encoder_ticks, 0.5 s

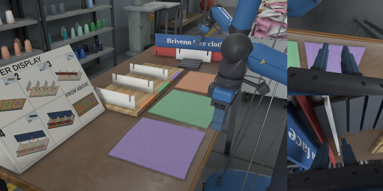R joints 92 12 92 22 -93 -60, 152 -690 118, 37 -20 -91, 48 88 0, 30. L joints 3 -5 119 3 -111 -41, 401 221 129, 6 -5 -100, 64 77 0, 30. Torso joints 757. Base. Camera 708 812 527, -13 -89 -44, -99 15 -1
3090,2189,3100,2301,990,1370,30,2082,1988,3405,2085,787,1576,30,757,0,0,2048

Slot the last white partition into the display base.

3063,2200,2958,2298,1121,1346,30,2082,1987,3405,2085,787,1576,30,757,0,0,2048
